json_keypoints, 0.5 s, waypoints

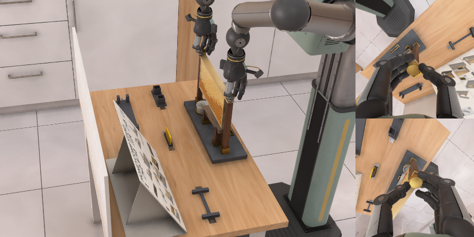R 385 -219 284, -4 -3 -100, -82 -57 5, 22, tips 0 -18 143, 23 15 146, 0 22 146, -23 7 143. L 382 113 283, -4 -4 -100, 69 72 -6, 20, tips 0 17 143, 23 -10 143, 0 -21 147, -23 -18 146. Base. Camera 986 1497 1266, -23 -78 -59, -97 26 3
{"right": {"points": [389.8, -215.5, 404.0, 401.9, -206.9, 283.1, 367.1, -230.8, 285.3], "thumb": [0.0, -17.5, 143.3], "index": [23.0, 15.0, 146.2], "middle": [0.0, 22.4, 146.3], "ring": [-23.0, 7.1, 143.1]}, "left": {"points": [386.6, 117.8, 402.9, 395.7, 127.3, 282.0, 368.1, 98.3, 284.3], "thumb": [0.0, 16.7, 143.4], "index": [23.0, -9.5, 143.4], "middle": [0.0, -21.1, 146.6], "ring": [-23.0, -17.5, 145.8]}, "base": [0.0, 0.0, 0.000]}

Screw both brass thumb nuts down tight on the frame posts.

{"right": {"points": [393.3, -217.5, 404.4, 400.1, -215.0, 283.9, 373.9, -223.0, 285.3], "thumb": [0.0, -0.6, 136.4], "index": [23.0, 1.8, 141.2], "middle": [0.0, 7.4, 142.5], "ring": [-23.0, 4.5, 143.0]}, "left": {"points": [391.3, 116.0, 403.3, 396.1, 119.2, 282.8, 374.4, 108.1, 284.1], "thumb": [0.0, -4.4, 133.4], "index": [23.0, -5.2, 142.0], "middle": [0.0, -2.9, 140.7], "ring": [-23.0, -5.3, 141.8]}, "base": [0.0, -0.1, 0.000]}
